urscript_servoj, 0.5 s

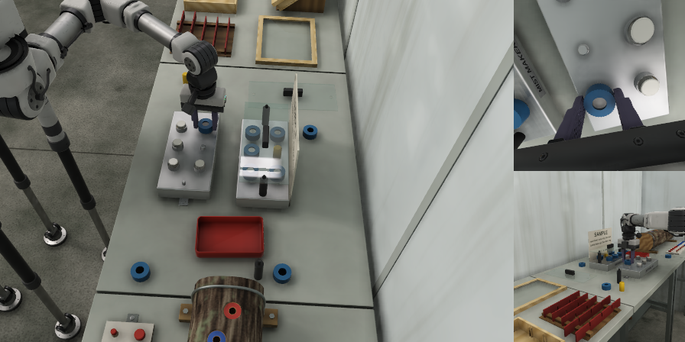R joints -100 92 91 121 89 88 56, 562 261 66, 0 0 -100, -97 -22 0, 41. Torso joints 629. Base. Camera 956 -529 968, -18 60 -78, 94 33 4
servoj([-1.7403, 1.6024, 1.5899, 2.1173, 1.5563, 1.5365, 0.9702])
rq_move(160)
set_torso([0.629])
set_base([0.000, 0.000, 0.0000])

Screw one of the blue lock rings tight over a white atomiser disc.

servoj([-1.7395, 1.5996, 1.5855, 2.1094, 1.5511, 1.5457, 2.1158])
rq_move(178)
set_torso([0.628])
